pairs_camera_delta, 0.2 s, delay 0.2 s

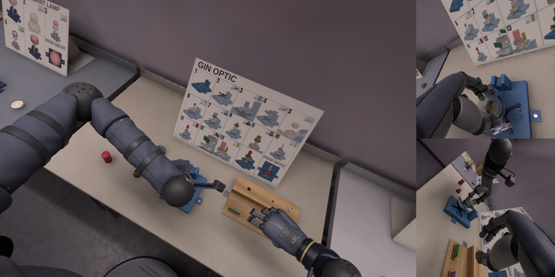R 144 243 606, -25 10 96, -69 -72 -10, 24, tips 15 27 124, 24 66 126, 6 66 126, -10 40 66, -21 39 60. L -83 142 701, -12 56 82, 7 83 -56, 36, tips 16 -21 125, 24 -72 126, 6 -73 125, -10 -40 65, -21 -39 59. Camera 1647, 12 -56 -82

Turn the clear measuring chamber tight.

R: position x=+0 y=+0 z=+0 grip=-1 thumb thumb_x=+0 thumb_y=+0 thumb_z=+0 index index_x=+0 index_y=-1 index_z=+0 middle middle_x=-1 middle_y=+0 middle_z=+0 ring ring_x=+0 ring_y=+0 ring_z=+0 little little_x=+0 little_y=+0 little_z=-1 | L: position x=+0 y=+0 z=+0 rotation rx=-3.8 ry=+16.5 rz=+23.7 grip=-16 thumb thumb_x=+0 thumb_y=-19 thumb_z=-4 index index_x=-1 index_y=+11 index_z=-2 middle middle_x=+0 middle_y=+10 middle_z=-3 ring ring_x=+0 ring_y=+0 ring_z=-4 little little_x=+1 little_y=-1 little_z=-4
